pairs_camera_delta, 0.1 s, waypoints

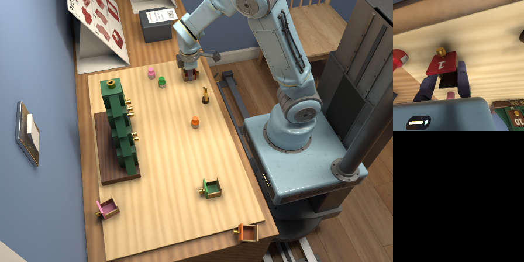R -23 -193 1211, 0 61 79, 26 77 -59, 39. Camera 1678, 0 -61 -79

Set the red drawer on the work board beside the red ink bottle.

position x=+0 y=+0 z=+0 rotation rx=-0.2 ry=+0.0 rz=-0.1 grip=+10
